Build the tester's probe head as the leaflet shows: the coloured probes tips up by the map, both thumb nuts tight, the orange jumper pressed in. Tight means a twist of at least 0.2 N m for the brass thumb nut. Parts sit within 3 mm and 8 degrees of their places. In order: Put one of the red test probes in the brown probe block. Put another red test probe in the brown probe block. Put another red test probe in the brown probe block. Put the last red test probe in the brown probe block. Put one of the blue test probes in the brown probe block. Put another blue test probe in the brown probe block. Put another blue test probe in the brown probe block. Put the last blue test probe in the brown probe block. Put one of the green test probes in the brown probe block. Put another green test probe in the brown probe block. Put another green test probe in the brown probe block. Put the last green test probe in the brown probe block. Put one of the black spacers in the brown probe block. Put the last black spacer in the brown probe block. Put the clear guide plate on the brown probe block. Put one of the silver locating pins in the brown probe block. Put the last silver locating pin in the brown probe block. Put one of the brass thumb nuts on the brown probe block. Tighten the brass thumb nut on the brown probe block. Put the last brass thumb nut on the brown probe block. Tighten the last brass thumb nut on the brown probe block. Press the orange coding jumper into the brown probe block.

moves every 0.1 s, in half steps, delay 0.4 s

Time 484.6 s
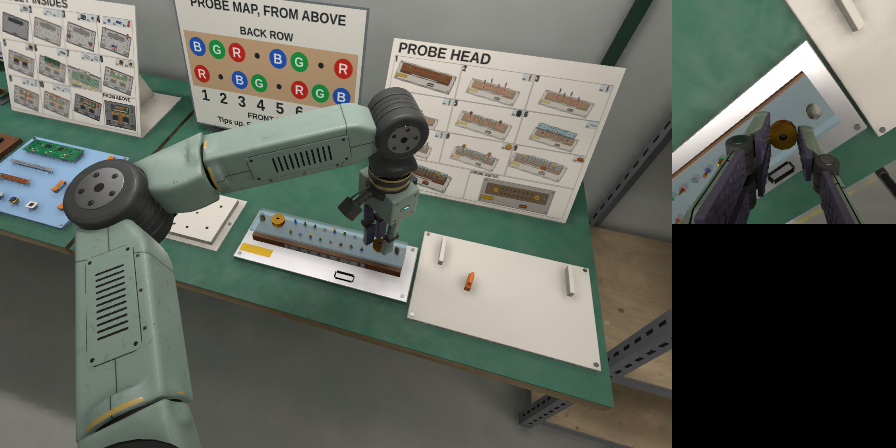C551 R521635349500600499555499417023e434587325

hold
hold
hold
hold
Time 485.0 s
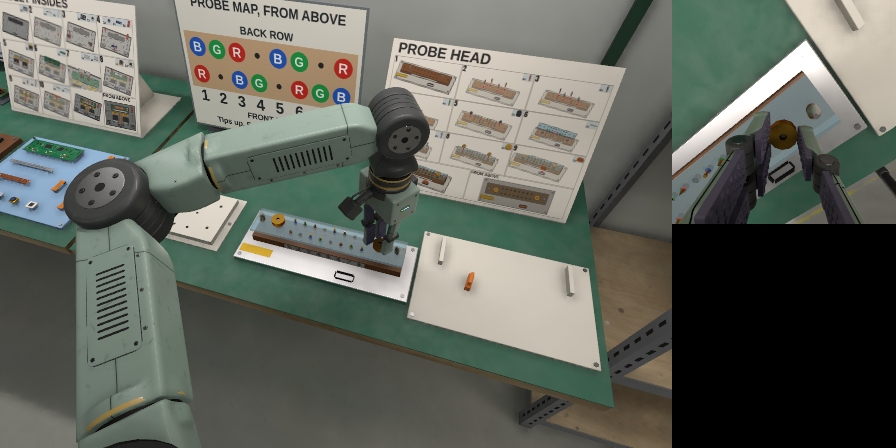C551 R521635349500600499555499417024e435587325

hold
R502480500
R506462499500498500492
R509466496500482500500
R513482495500464500500
